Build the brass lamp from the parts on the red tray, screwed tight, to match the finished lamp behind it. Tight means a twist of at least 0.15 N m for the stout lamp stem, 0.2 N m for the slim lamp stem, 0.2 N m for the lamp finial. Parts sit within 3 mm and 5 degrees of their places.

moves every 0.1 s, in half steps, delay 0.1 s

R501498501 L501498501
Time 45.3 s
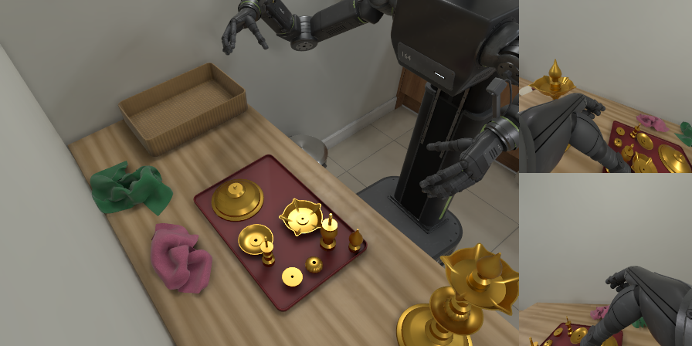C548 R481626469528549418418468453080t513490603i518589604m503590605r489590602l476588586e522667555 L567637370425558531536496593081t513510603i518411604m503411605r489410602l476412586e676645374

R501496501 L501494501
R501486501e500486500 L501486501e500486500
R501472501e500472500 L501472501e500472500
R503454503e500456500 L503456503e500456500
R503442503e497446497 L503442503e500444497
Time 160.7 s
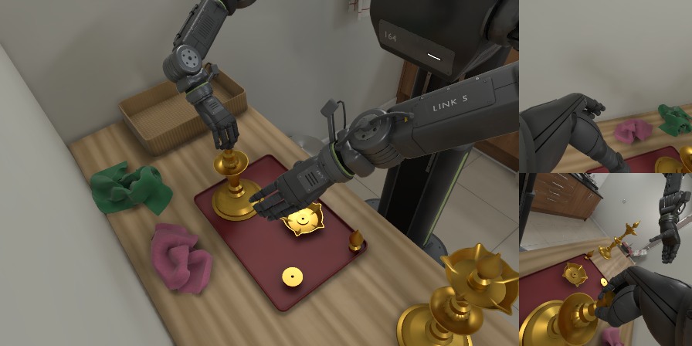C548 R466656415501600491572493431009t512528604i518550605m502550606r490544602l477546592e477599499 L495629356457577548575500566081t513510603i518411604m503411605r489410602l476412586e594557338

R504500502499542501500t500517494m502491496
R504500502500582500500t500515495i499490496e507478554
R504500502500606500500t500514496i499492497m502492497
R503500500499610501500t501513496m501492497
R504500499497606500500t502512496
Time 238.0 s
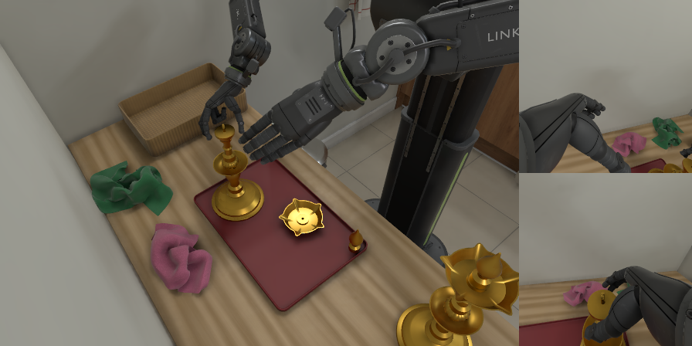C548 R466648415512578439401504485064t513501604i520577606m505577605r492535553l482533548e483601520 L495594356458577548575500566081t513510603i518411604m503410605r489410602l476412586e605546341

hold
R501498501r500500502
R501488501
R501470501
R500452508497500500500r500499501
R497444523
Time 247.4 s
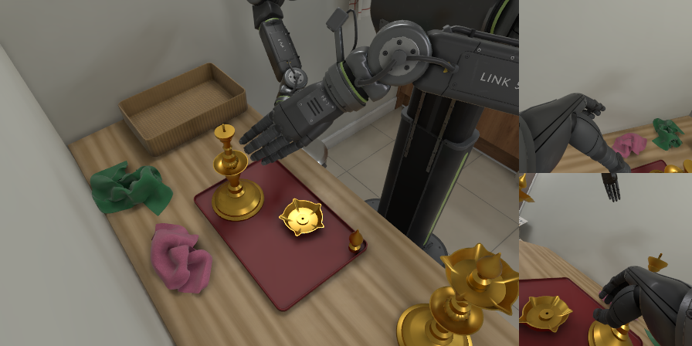C548 R502680422497580441457445428016t513525605i517554606m503553606r490554602l477556592e493622525 L495594356457576548575500566081t513510603i518411604m503410605r489410602l476412586e604573330

R579580458493468534500e512572437
R571582458491468531500e516570433
R556578461489472527500e516562435
R538564467491476520500
R522540479
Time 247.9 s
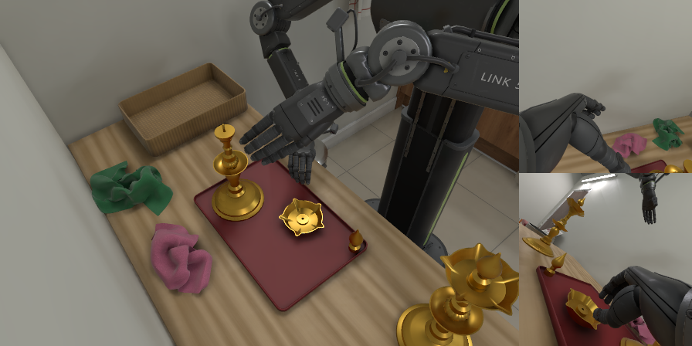C548 R516697413493576435487435425016t513525605i517554606m503553606r490554602l477556592e496636512 L495594356457576548575500566081t513510603i518411604m503410605r489410602l476412586e604573330

R510520490497492506500
R504506499
hold
hold
R496514490
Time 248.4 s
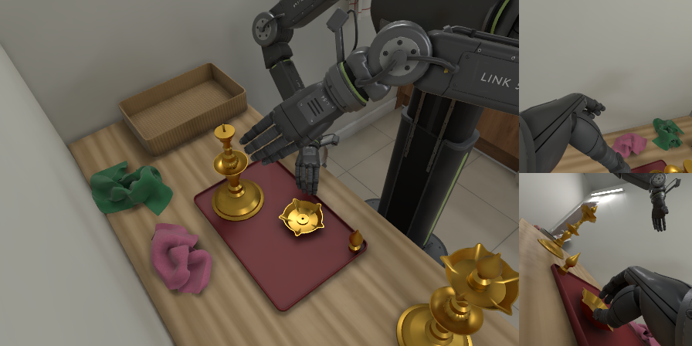C548 R518701411494574433494433426016t513525605i517554606m503553606r490554602l477556592e497637510 L495594356457576548575500566081t513510603i518411604m503410605r489410602l476412586e604573330

R492528480
R492534474
R494532476
R496526481
R496520487
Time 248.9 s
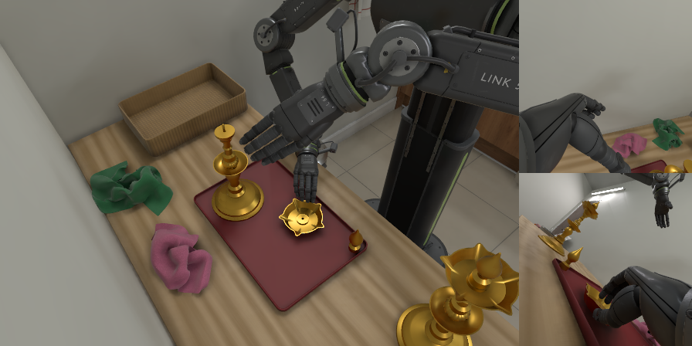C548 R516706407494574433493433426016t513525605i517554606m503553606r490554602l477556592e498641504 L495594356457576548575500566081t513510603i518411604m503410605r489410602l476412586e604573330

R499512493
hold
hold
hold
Rt500500501i500496500m500496500r500497500l500498500
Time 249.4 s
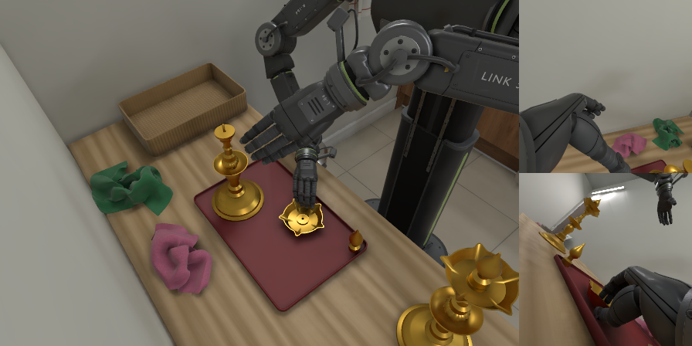C548 R516708405494574433493433426013t513528604i517554606m503553606r490554602l477556592e498642503 L495594356457576548575500566081t513510603i518411604m503410605r489410602l476412586e604573330

Rt500502501i500494500m500494500r500494500l500495500
Rt500503501i500494500m500494500
Rt499504500i500493499m500494499r500494500l500495500
Rt499505500i500493500m500494500r500494500l500495500
Rt500505500i500499500m500495500r500494500l500495500
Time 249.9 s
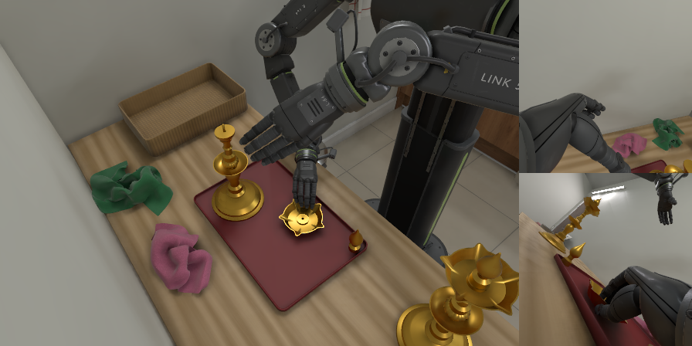C548 R516709405494574433493433426001t512532605i517548606m503545605r490546603l477549592e499642503 L495594356457576548575500566081t513510603i518411604m503410605r489410602l476412586e604573330

Rt500503500i500497499m500500499r500495500l500494500
R501498501t502514494i500489496m500498498r500495499l500493500
R501494501t503526486i499481492m501494496r501495498
R501486501t503527485i499481491m501493496r501494497
R501474501t502525487i498482492m500494497
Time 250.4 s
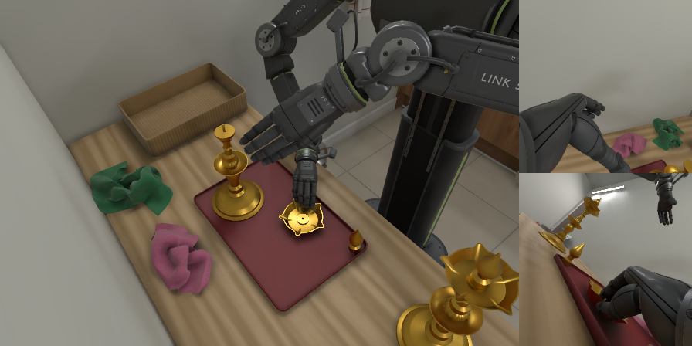C548 R516708405494574433493433426000t514536604i517546606m504543604r489542603l476541592e498642503 L495594356457576548575500566081t513510603i518411604m503410605r489410602l476412586e604573330

R501458501l501499500
R501448501r501496498
R501458501500500500500m501495498
R501472501t500528485i497479490
Rt501531482i496477489m501494497r501495498l501498499
